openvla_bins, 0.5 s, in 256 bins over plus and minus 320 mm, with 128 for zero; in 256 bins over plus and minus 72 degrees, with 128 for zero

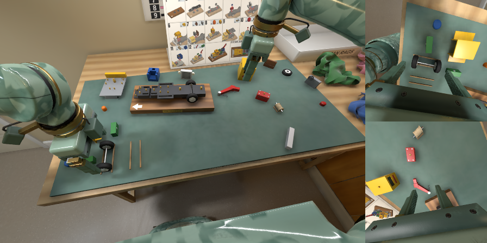R 209 -161 480, 0 57 82, -28 79 -55, 46. L -222 74 390, 0 57 82, -17 -81 56, 100. Base. Head -10 55. Camera 436, 0 -57 -82

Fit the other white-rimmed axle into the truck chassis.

164 139 144 128 138 142 107 128 128 128 128 128 128 232 128 128 128 128 128
